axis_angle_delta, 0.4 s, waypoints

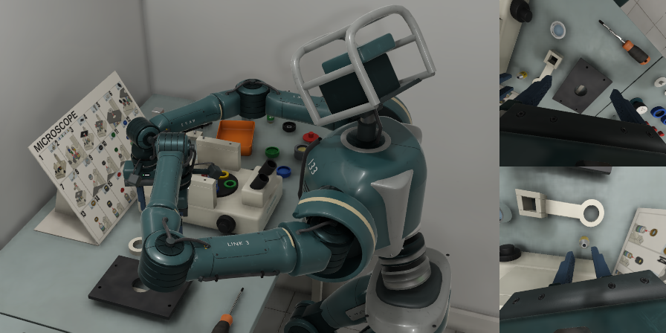R 544 -2 93, -1 0 -100, 93 36 -1, 32. L 392 154 180, 1 0 -100, -39 92 0, 110. Base. Camera -169 1226 1161, 29 -77 -56, -94 -34 -1

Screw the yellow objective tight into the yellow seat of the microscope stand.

right position: 0.1 0.1 -1.9; rotation: 0.47 -0.87 0.13 0.3
left position: 0.0 0.0 0.0
base: 0.0 0.0 0.0
